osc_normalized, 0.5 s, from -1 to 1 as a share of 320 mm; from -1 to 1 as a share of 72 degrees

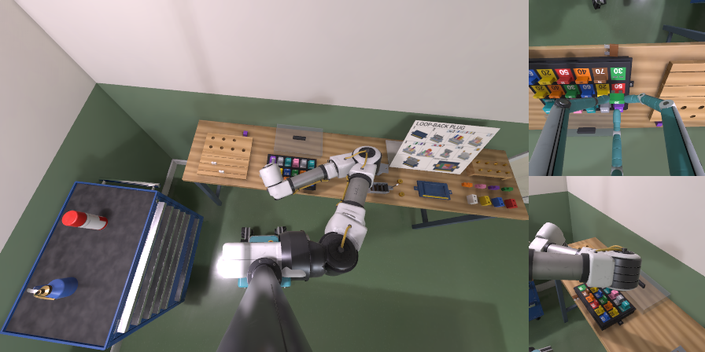R 446 -53 125, 44 -6 -90, 58 78 23, 27, tips 0 -22 199, 18 11 199, -14 8 198. Base. Camera 34 -6 1108, 36 0 -93, -1 -100 0

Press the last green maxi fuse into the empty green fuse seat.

[-0.001, 0.001, -0.085, -0.004, -0.001, 0.001, 0.86, 0.000, 0.000, 0.000, 0.000, 0.000, 0.000, 0.000, 0.000, 0.000, 0.000, 0.000, 0.000]
